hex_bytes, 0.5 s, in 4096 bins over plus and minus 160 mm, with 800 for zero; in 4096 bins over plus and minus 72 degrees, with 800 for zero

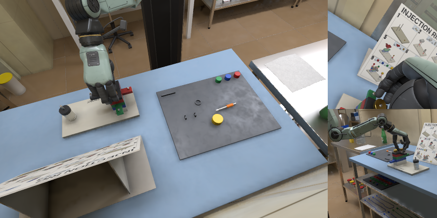R -198 469 366, 0 100 0, 12 0 -99, 28, tips 19 33 148, 30 80 150, 8 79 149, -13 49 80. Base. Camera 600, -4 85 53, 100 4 0

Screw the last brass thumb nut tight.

7F980180280680239BC19800800800800800800800800800800800800800800800
